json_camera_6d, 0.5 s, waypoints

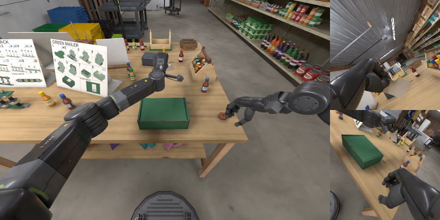R 280 39 502, -16 71 69, -43 -68 60, 30, tips 15 24 124, 21 69 125, 4 69 125, -12 70 122, -27 72 109. L 1 -270 701, 8 -22 97, -6 97 23, 0, tips 15 -41 124, 22 -51 126, 4 -52 125, -13 -49 121, -28 -50 110. Base. Head 0 46. Camera 1382, 0 -67 -75
{"right": {"position": [0.280, 0.039, 0.502], "rotation": [-0.891, 0.198, -0.408, -0.426, -0.676, 0.602], "gripper": 0.030, "thumb": [0.015, 0.024, 0.124], "index": [0.021, 0.069, 0.125], "middle": [0.004, 0.069, 0.125], "ring": [-0.012, 0.070, 0.122], "little": [-0.027, 0.072, 0.109]}, "left": {"position": [0.001, -0.270, 0.701], "rotation": [0.995, 0.073, -0.065, -0.057, 0.972, 0.226], "gripper": 0.000, "thumb": [0.015, -0.041, 0.124], "index": [0.022, -0.051, 0.126], "middle": [0.004, -0.052, 0.125], "ring": [-0.013, -0.049, 0.121], "little": [-0.028, -0.050, 0.110]}, "base": [0.000, 0.000, 0.000], "head": [0.000, 0.801]}

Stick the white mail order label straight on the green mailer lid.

{"right": {"position": [0.255, 0.011, 0.522], "rotation": [-0.886, 0.158, -0.436, -0.418, -0.680, 0.602], "gripper": 0.030, "thumb": [0.015, 0.024, 0.124], "index": [0.021, 0.069, 0.125], "middle": [0.004, 0.069, 0.125], "ring": [-0.012, 0.070, 0.122], "little": [-0.027, 0.073, 0.109]}, "left": {"position": [0.003, -0.238, 0.673], "rotation": [0.999, 0.047, -0.015, -0.042, 0.970, 0.241], "gripper": 0.000, "thumb": [0.018, -0.047, 0.122], "index": [0.020, -0.045, 0.123], "middle": [0.005, -0.050, 0.123], "ring": [-0.012, -0.050, 0.121], "little": [-0.028, -0.050, 0.110]}, "base": [0.000, 0.000, 0.001], "head": [0.001, 0.800]}
